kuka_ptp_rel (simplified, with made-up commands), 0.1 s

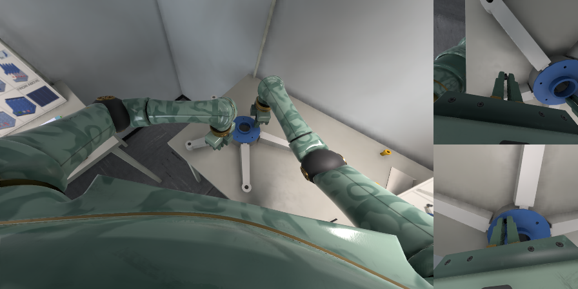R joints 48 0 -35 60 63 -118 152, 538 -95 64, 1 -1 -100, -99 -15 -1, 8. L joints 61 22 -84 103 93 -109 -6, 380 50 92, 0 -1 -100, 86 -51 0, 8. Torso joints 381. Base. Camera 114 12 618, 45 9 -89, 19 -98 0

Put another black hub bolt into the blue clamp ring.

R: PTP_REL {A1 0.09, A2 -0.02, A3 0.27, A4 -0.28, A5 0.28, A6 0.03, A7 -0.06}
R: GRIP(22.6)
L: GRIP(0.0)
